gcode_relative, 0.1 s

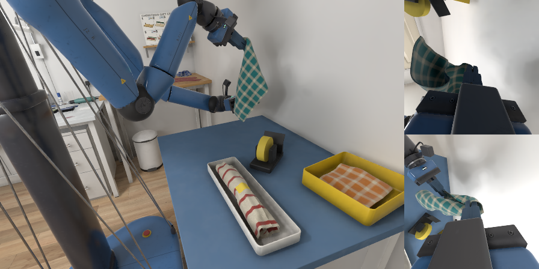R 586 24 366, 77 27 -57, 54 19 82, 2. L 646 34 159, 54 -81 21, 83 56 0, 2. Base. Camera 275 -685 397, 18 89 -42, 97 -24 -10

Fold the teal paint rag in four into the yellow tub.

T1 G91 G1 X-0.9 Y0.1 Z-0.4 A1.5 B0.7 C-0.8 S0.0
T2 G91 G1 X-1.3 Y1.8 Z0.9 A0.6 B-0.3 C0.2 S0.0
